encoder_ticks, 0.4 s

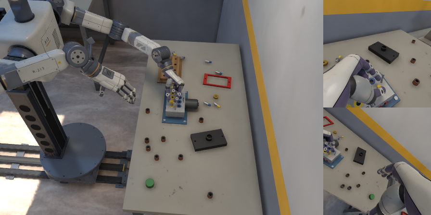R joints -8 122 26 116 102 -61 42, 487 -320 372, 0 0 -100, 100 0 0, 96, tips 15 -12 123, 21 106 124, 4 106 125, -13 107 122, -28 104 102. L joints 61 12 -60 65 69 -44 37, 681 -87 106, -16 -65 -75, -97 25 -1, 6, tips 16 -33 124, 16 -63 126, 7 -45 63, -10 -43 56, -22 -42 51. Torso joints 720. Base. Camera 704 -996 1144, -5 63 -77, 100 8 0
1960,3440,2349,3364,3213,1359,2523,96,15,-12,123,21,106,124,4,106,125,-13,107,122,-28,104,102,2740,2189,1366,2787,2835,1546,2472,6,16,-33,124,16,-63,126,7,-45,63,-10,-43,56,-22,-42,51,720,0,0,2048

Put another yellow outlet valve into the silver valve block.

1959,3441,2349,3365,3212,1360,2525,96,15,-12,123,21,106,124,4,106,125,-13,107,122,-28,104,102,2793,2270,1332,2920,2710,1430,2700,6,16,-32,124,15,-63,126,6,-42,71,-10,-42,63,-21,-40,56,721,0,0,2048
